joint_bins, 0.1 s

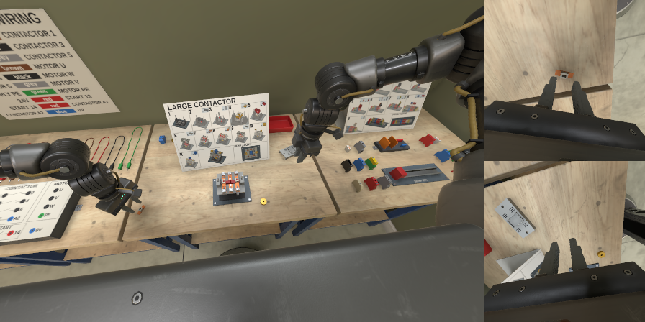R joints 111 36 -126 119 -62 4 -101, 460 -269 152, 0 0 -100, -100 1 0, 20. L joints 92 57 -121 123 -64 -15 -143, 381 371 50, 0 0 -100, -90 43 0, 28. Torso joints 823. Base. Head -7 55. Camera 122 -9 648, 57 -7 -82, -12 -99 0

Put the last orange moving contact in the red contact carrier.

128 128 128 128 128 128 128 47 125 128 128 127 130 125 127 66 128 128 128 128 128 128
